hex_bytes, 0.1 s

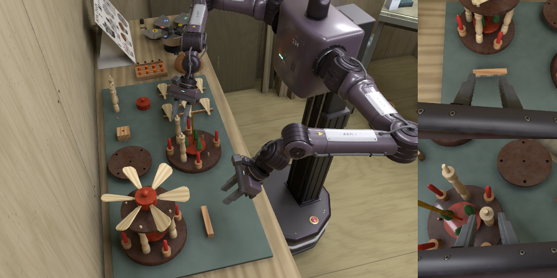R -115 972 1037, -24 82 -52, -91 0 42, 34. L 52 931 659, -61 79 -6, -9 0 100, 37. Base. Camera 1127, 0 72 69, 100 0 0

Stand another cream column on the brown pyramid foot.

7C8871769800800800A3E8018057FD800800800A8F800800800
